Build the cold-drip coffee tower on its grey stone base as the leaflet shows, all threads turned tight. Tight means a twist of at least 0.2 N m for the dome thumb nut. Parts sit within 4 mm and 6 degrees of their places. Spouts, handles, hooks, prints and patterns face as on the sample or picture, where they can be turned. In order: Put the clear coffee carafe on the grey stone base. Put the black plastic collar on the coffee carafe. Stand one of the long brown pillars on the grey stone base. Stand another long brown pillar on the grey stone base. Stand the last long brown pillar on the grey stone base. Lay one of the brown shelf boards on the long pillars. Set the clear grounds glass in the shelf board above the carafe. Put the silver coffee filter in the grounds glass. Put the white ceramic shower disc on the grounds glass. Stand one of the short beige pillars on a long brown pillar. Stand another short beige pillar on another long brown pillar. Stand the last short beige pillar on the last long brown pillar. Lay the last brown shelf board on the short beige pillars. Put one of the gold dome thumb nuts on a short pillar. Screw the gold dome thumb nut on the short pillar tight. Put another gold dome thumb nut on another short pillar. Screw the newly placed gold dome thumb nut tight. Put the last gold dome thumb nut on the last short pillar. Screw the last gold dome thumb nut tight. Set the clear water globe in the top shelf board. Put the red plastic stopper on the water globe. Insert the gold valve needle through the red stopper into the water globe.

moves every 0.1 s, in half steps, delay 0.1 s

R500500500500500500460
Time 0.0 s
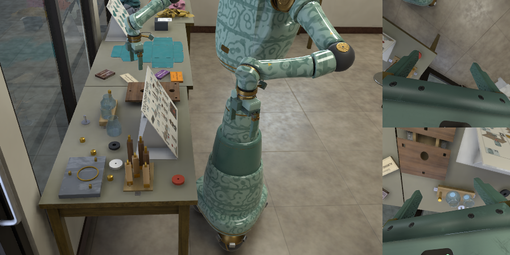C535 R436701673500600500547500411110e482625725 L550680507499600500547500411110e622614513

R506494509500500500460
R516488524500500500473
R527480540
R536472554
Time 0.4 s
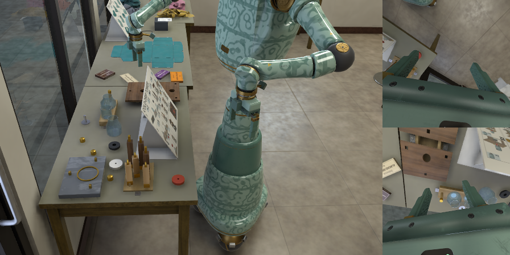C535 R440699678499600500546501411066e484622730 L550680507499600500546500411110e622614513

R541470561
R541470561
R534474552
R525482538
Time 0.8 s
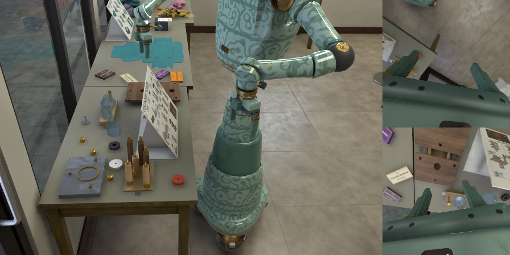C535 R447693689499600500547501411066e489614741 L550680507499600500546500411110e622614513

R514490521
R507496507
hold
hold
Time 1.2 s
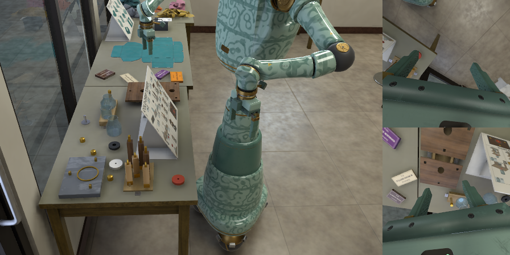C535 R450691693499600500547500412066e492610746 L550680507499600500547500411110e622614513

hold
B504502503
B509505508
B515509513
B520513518
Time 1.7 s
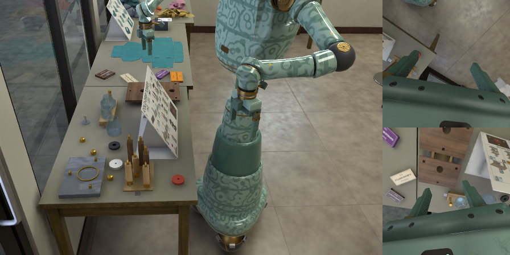C535 R447691689499600500548500412066e487610740 L551680505499600499548500412110e622614510

B524515521
B527516524
B528517525
B528518525
